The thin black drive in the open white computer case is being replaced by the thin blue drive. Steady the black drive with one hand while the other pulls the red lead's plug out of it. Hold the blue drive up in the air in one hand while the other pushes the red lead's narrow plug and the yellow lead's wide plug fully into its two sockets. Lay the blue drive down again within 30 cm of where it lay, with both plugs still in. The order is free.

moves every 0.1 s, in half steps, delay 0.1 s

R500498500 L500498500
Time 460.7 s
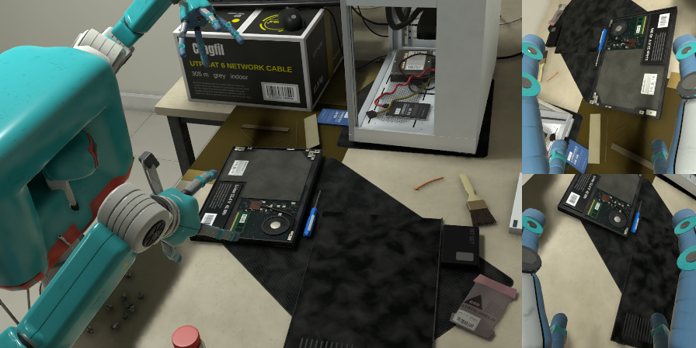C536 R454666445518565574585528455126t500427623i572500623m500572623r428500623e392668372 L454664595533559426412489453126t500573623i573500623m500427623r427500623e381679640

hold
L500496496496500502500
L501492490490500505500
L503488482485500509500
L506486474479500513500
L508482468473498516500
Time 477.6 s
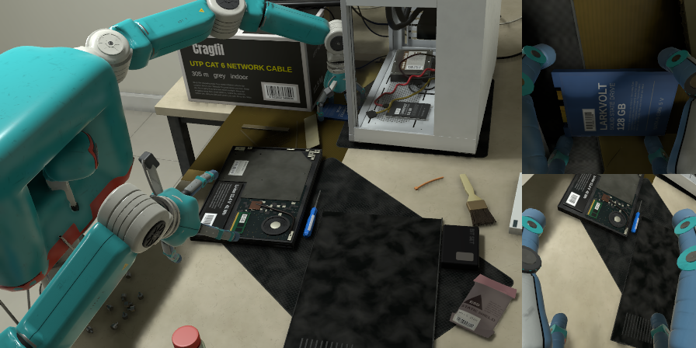C536 R454665444517565574585529455126t500427623i572500623m500572623r428500623e392667372 L528734622500600500407500464108t500559623i564500623m500438622r439500623e461653615

L498512502t500499500i493500501m500507501r505500500
Lt500498500m500507501
Lt500497500i493500501m500507501r506500500
Li493500501m500507501r506500500
Lt500496500i492500501r506500500
Lm500507501r507500501
Li497500501m500503501r502500501
Lt500498501i492500502m500508501r507500501
Lt500495501i486500502m500514501r514500501
Lt500494501i485500502m500515501r515500501
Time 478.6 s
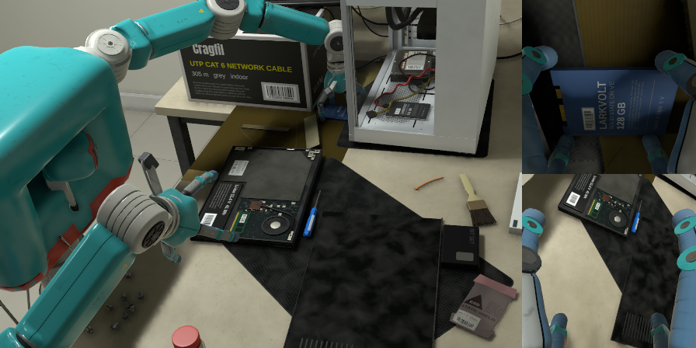C536 R454666444517565574585529455126t500427623i572500623m500572623r428500623e392667372 L528734622500600500407501464104t500557623i562500622m500440622r442500623e461653615

Lt500493501i485500502
Lt500492500i486500501m500509501
hold
L494508502
L494502502
L496498502
L496492502t500493501i489501501m500509501r513501500
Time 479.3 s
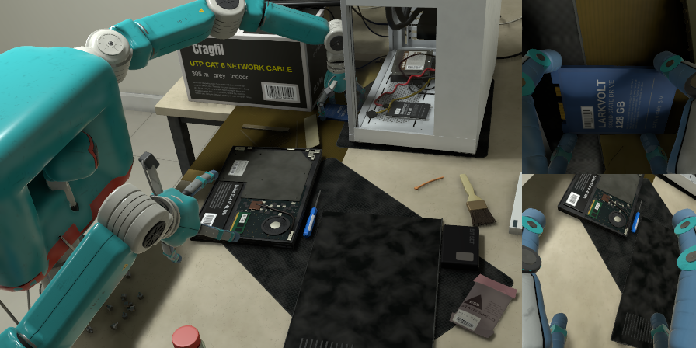C536 R454666444517565574585529455126t500427623i572500623m500572623r428500623e392667372 L528734622500600500407500464098t500556623i558500623m500445623r445500623e461653615

L496488500i489501501r513501500
L498482500i489502501r513502500
L500480500i489502501r513502500
L500478500i489502501m499508500r513502500
L498476500i489502501m499508500r513502500
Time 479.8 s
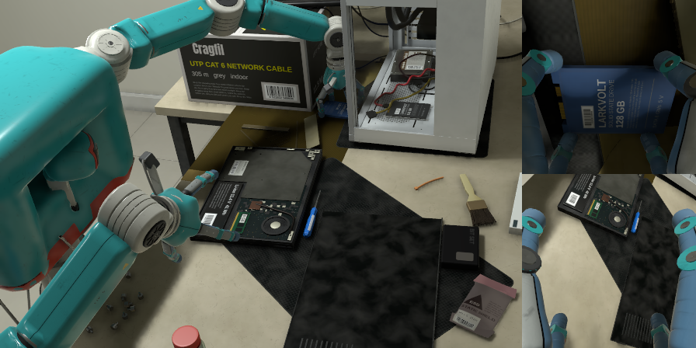C536 R454665445517565574585529455126t500427623i572500623m500572623r428500623e392667372 L528731622499600501407500464098t500557623i558500623m500446623r445500623e461651616

L498474502i489503501m499508500r513503500
Li489503501m499508500r513503500
L500494500i489503501m499508500r513503500
Li490503501m499508500r513503500
L498496500i490503501m499507501r513503500
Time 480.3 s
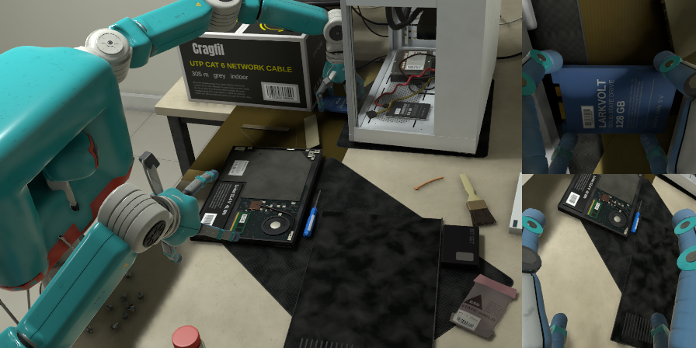C536 R454666445517565574585529455126t500427623i572500623m500572623r428500623e392667372 L528727622499600500407499464098t500557623i558500623m500446623r445500623e460649617

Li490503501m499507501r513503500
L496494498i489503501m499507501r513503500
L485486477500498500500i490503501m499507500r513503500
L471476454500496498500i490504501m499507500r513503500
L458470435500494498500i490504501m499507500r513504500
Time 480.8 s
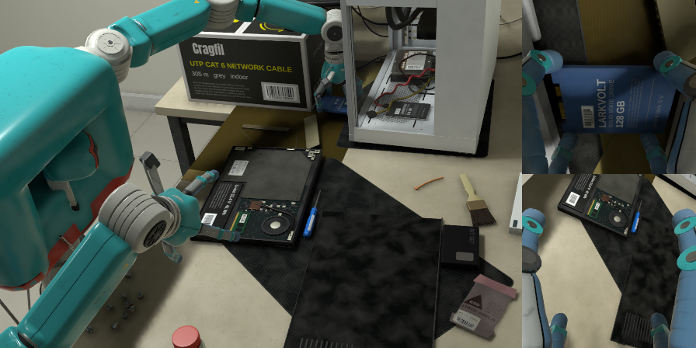C536 R454666445517565574585529455126t500427623i572500623m500572623r428500623e392667372 L525725617500600501407500463098t500557623i558500623m500446623r445500623e457645619

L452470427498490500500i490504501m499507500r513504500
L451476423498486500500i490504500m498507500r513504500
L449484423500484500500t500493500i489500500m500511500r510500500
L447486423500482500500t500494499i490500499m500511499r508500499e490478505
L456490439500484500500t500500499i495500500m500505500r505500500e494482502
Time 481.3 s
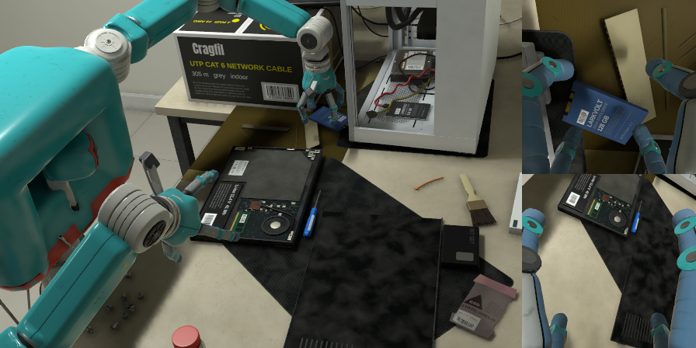C536 R454666445517565574585529455126t500427623i572500623m500572623r428500623e392667372 L513720598500600501412501452079t500548624i546500623m500455623r459500623e452638624

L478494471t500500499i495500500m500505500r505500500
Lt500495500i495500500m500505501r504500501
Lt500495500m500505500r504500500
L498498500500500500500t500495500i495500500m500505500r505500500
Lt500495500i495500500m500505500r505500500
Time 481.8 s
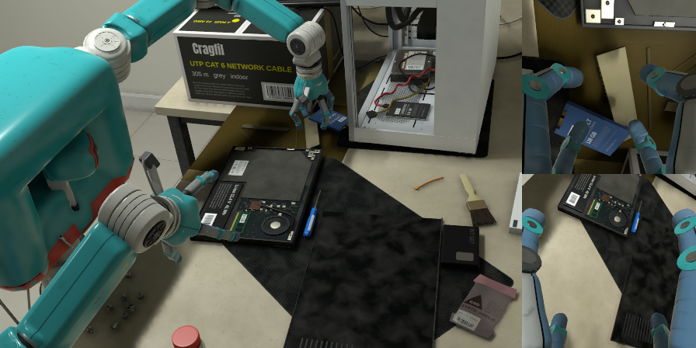C536 R454666445517565574585529455126t500427623i572500623m500572623r428500623e392667372 L509719592500600501415501448066t500542623i538500623m500463623r466500623e451636624

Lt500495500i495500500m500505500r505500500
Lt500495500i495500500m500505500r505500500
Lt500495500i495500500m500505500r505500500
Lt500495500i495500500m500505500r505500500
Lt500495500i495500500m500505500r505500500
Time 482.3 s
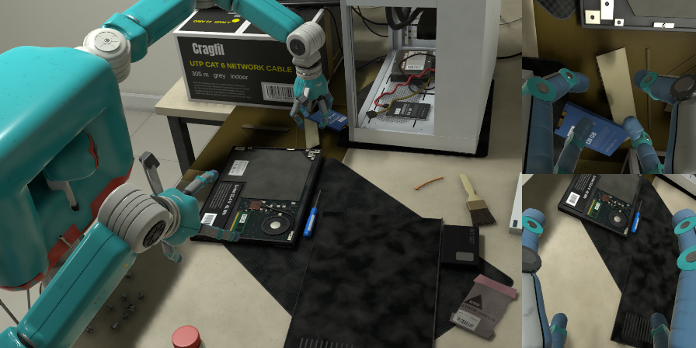C536 R454666445517565574585529455126t500427623i572500623m500572623r428500623e392667372 L509719591500600501415501448052t500535623i531500623m500470623r473500623e451636624

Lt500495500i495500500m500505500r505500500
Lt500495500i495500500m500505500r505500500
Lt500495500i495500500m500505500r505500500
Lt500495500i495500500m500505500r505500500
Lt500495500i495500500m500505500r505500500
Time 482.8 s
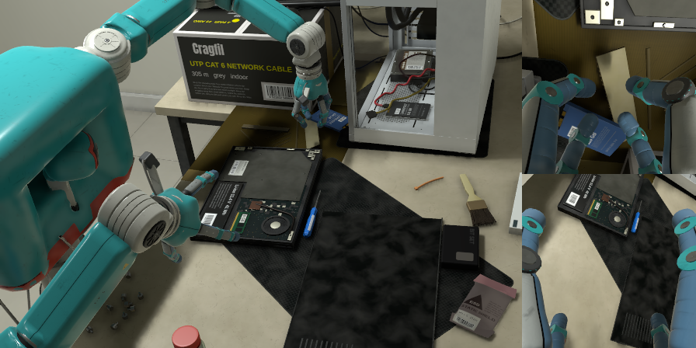C536 R454666445517565574585529455126t500427623i572500623m500572623r428500623e392667372 L509719592500600501415501448038t500528623i524500623m500477623r480500623e451636624

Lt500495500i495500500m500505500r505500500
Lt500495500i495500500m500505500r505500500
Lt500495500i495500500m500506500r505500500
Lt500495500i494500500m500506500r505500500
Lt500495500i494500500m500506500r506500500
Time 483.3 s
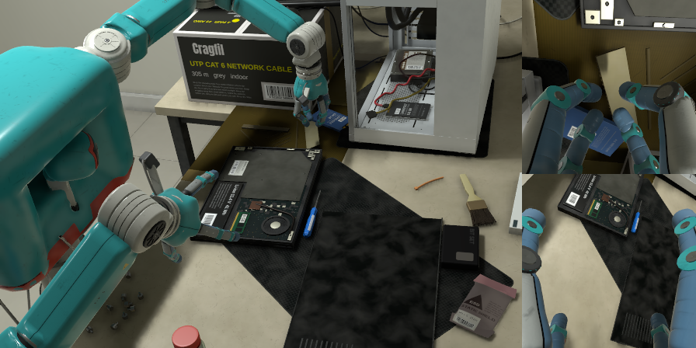C536 R454666445517565574585529455126t500427623i572500623m500572623r428500623e392667372 L509719591500600501415501448021t500520623i516500624m500485624r487500623e451636624

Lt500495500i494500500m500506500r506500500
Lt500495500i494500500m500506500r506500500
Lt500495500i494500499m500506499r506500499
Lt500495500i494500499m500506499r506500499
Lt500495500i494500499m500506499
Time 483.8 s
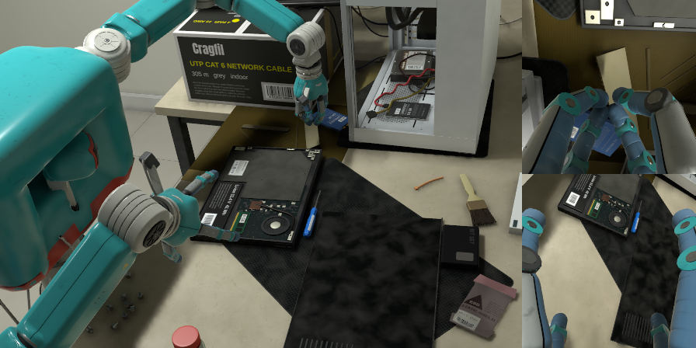C536 R454666445517565574585529455126t500427623i572500623m500572623r428500623e392667372 L509719592500600501415501448008t500513623i509500623m500491624r493500624e451636624

Li497500500m500504499r502500499
L502498504500502500500t500508500i511500500m500490499r487500499
L505498512500508500500t500513499i520500499m500481498r478500499
L509500517500512502500t500522499i527500499m500477498r474500499
L511502521502514502500t500523500i530500500m500470500r470500500
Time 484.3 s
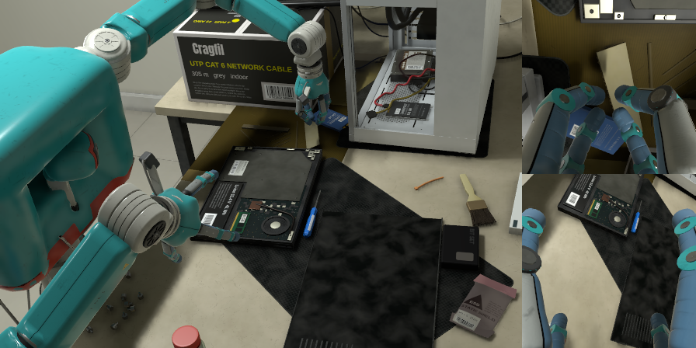C536 R454666445517565574585529455126t500427623i572500623m500572623r428500623e392667372 L510719593500600501413500451024t500519623i518500623m500482623r482500623e451636624

L511504521502514502500t500529500i530500500m500469500r470500500
L513502523500516502500t500530500i530500500m500469500r469500500
L513502523500516502500t500525500i525500500m500474500r474500500
L513502523502514502500t500517499m500483499r483500499
L513502521502514502500i508500499r492500499
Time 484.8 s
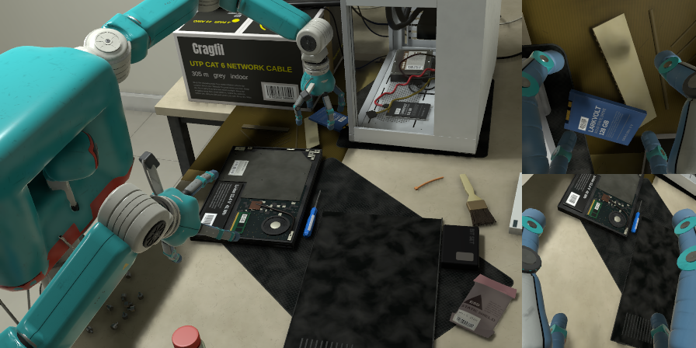C536 R454666445517565574585529455126t500427623i572500623m500572623r428500623e392667372 L513721599498600502407499464106t500560624i560500624m500440624r440500624e452638623

L513502521500516502500
L511502523500516502500t500501500
L511502523502516502500
L513502523502516502500t500499500
L513502521500514502500
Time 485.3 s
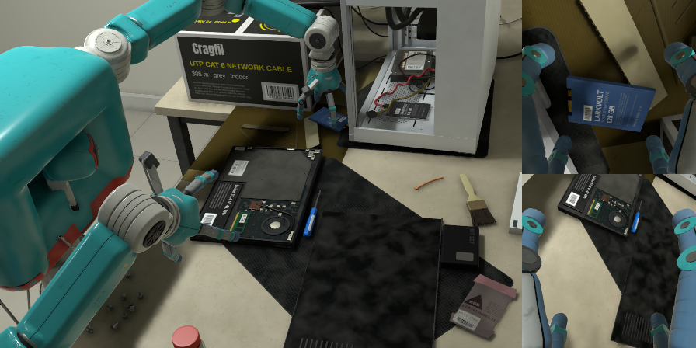C536 R454666445517565574585529455126t500427623i572500623m500572623r428500623e392667372 L517722605496600503402497479117t500565623i565500623m500435623r436500623e454640622

L511502521500512502500
L509500519502512502500
L507500514502510500500
L507500510500508500500
hold
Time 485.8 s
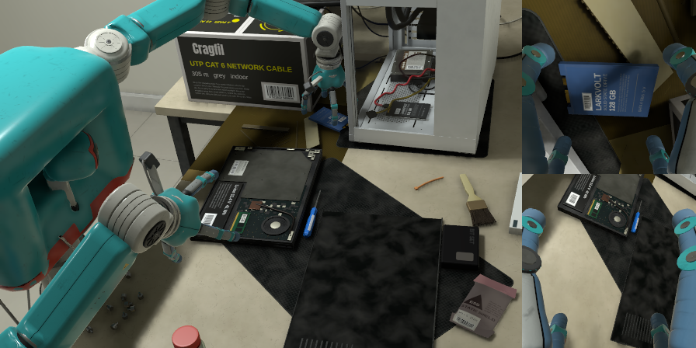C536 R454666445517565574585529455126t500427623i572500623m500572623r428500623e392667372 L520723610495600504401495490116t500564623i565500623m500435623r436500623e456643620

L500498502500502500500
hold
hold
L502510504498498504500
L502522506496498506500
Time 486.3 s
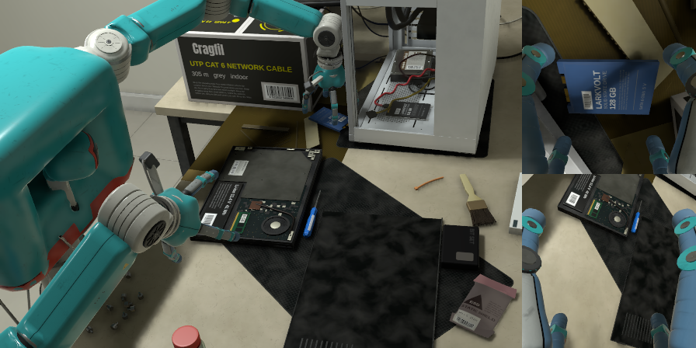C536 R454666445517565574585529455126t500427623i572500623m500572623r428500623e392667372 L520724611494600504401495491116t500564623i565500623m500435623r436500623e457643620

L502526504496498508500
L502524506496498508500
L502514504
hold
hold
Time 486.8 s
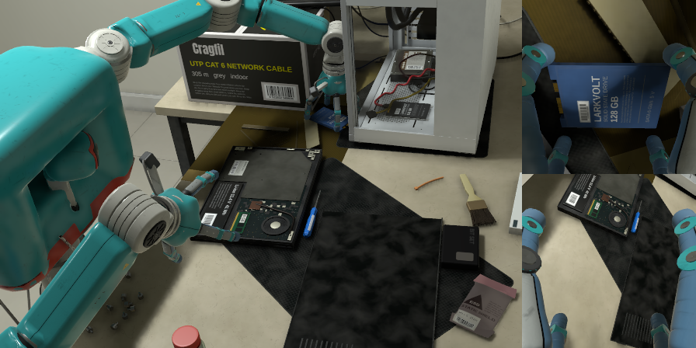C536 R454666445517565574585529455126t500427623i572500623m500572623r428500623e392667372 L521730612489599500401489490116t500564623i565500623m500435623r436500623e460649617

L498498500
L498502500
L498506500
L498506502
L498506502
L498504500
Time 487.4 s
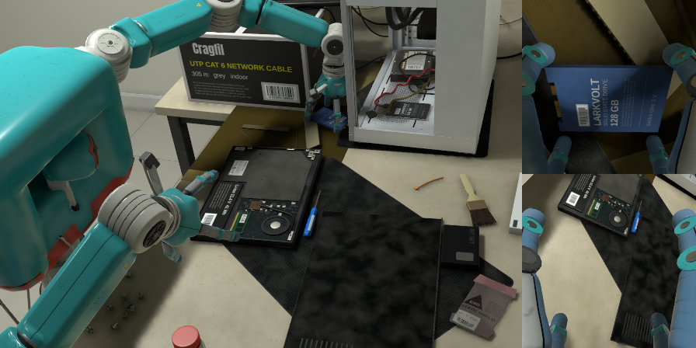C536 R454666445517565574585529455126t500427623i572500623m500572623r428500623e392667372 L521732612489599501401489490116t500564623i565500623m500435623r436500623e460650616

L498504500
hold
L498498500
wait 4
Lm500501501
Lt500497500i497500500m500504501r503500500
Lt500495500i495500500m500506500r505500500
Li495500500m500505500
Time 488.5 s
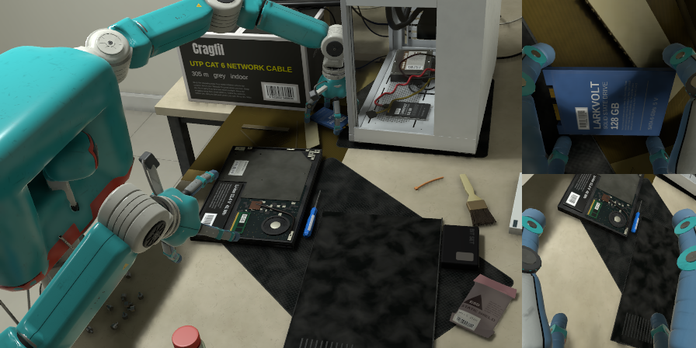C536 R454666445517565574585529455126t500427623i572500623m500572623r428500623e392667372 L520732612489599501401489490115t500564623i564500623m500435623r436500623e460650616

Lt500497500i495500500m500505500r504500500
Lt500498500i495500500m500505500r505500500
Lt500498500i495500500m500506500r505500500
Lt500498500i495500500m500506500r505500500
Lt500497500i499500500m500501500r499500500
Lt500498501i494500501m500506501r505500501
Lt500494501i488500501m500512501r511500501
Lt500492501i485500501m500515501r515500501
hold
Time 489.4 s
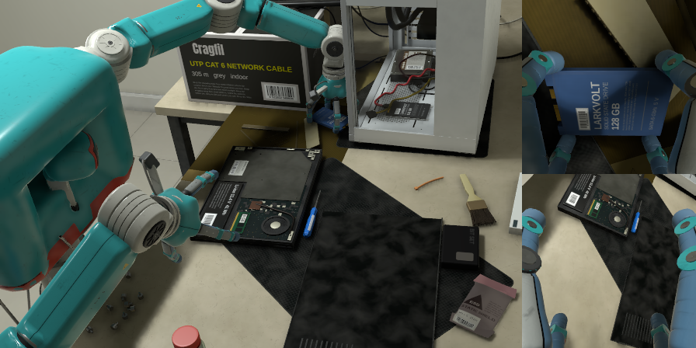C536 R454666445517565574585529455126t500427623i572500623m500572623r428500623e392667372 L520732612489599501401489490100t500557623i556500623m500443623r444500624e460650616

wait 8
L498492500t500492501i484500500m500516501r515500500
L498486500t500490501i481500500m500519500r518500500
L500482502t500489501m500519500
L500482502
L498478500
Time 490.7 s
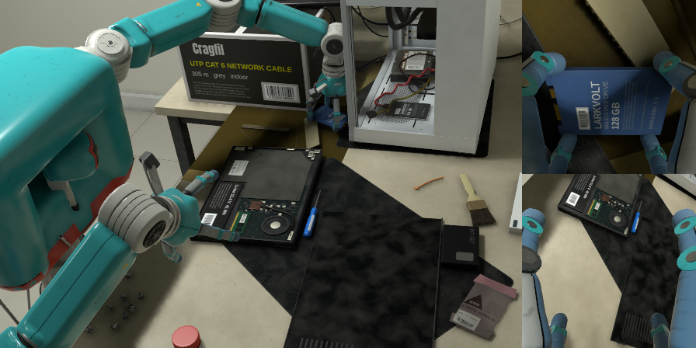C536 R454666445517565574585529455126t500427623i572500623m500572623r428500623e392667372 L520730612489599501401489490098t500556624i555500623m500444623r445500624e460649617

L498474500
L498474502
L500476500
L500484500
hold
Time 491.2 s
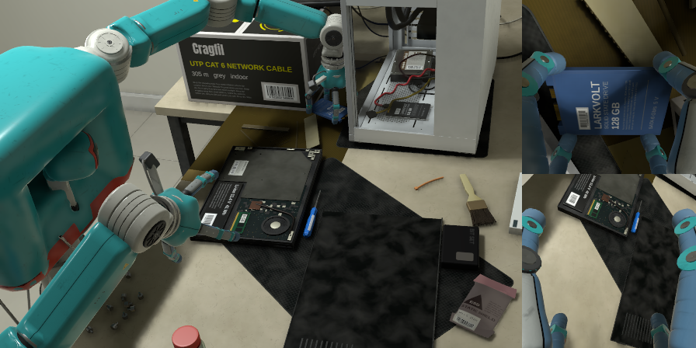C536 R454666445517565574585529455126t500427623i572500623m500572623r428500623e392667372 L520725612489599500401489490098t500556624i555500623m500444623r445500624e459646618

hold
L485492481500492496500
L471486458501484490500
L461482446501478484500
L456482439499474484500
